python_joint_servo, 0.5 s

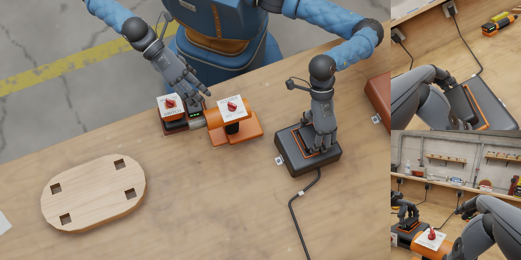R joints 133 3 -79 60 -63 46 -157, 608 185 263, -12 61 -78, 68 63 38, 96, tips 17 -10 123, 29 103 125, 6 103 124, -18 102 121. L joints 142 81 -94 103 72 -91 67, 570 515 103, 18 -17 -97, -70 -71 -1, 69, tips 17 -6 124, 28 -91 125, 6 -92 125, -16 -85 121. Torso joints 140. Camera 1310 563 1733, -35 -20 -91, -40 92 -5
right.servo_j([2.328, 0.048, -1.381, 1.041, -1.105, 0.811, -2.738])
right.gripper.move(0.096)
right.move_thumb(0.017, -0.010, 0.123)
right.move_index(0.029, 0.103, 0.125)
right.move_middle(0.006, 0.103, 0.124)
right.move_ring(-0.018, 0.102, 0.121)
left.servo_j([2.477, 1.415, -1.638, 1.795, 1.263, -1.588, 1.167])
left.gripper.move(0.069)
left.move_thumb(0.017, -0.006, 0.124)
left.move_index(0.028, -0.091, 0.125)
left.move_middle(0.006, -0.092, 0.125)
left.move_ring(-0.016, -0.085, 0.121)
torso.move(0.140)

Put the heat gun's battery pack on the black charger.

right.servo_j([2.367, 0.092, -1.350, 1.059, -1.086, 0.869, -2.728])
right.move_ring(-0.017, 0.102, 0.121)
left.servo_j([2.471, 1.419, -1.640, 1.798, 1.261, -1.581, 1.168])
left.gripper.move(0.054)
left.move_thumb(0.019, -0.020, 0.123)
left.move_index(0.027, -0.082, 0.125)
left.move_middle(0.006, -0.087, 0.124)
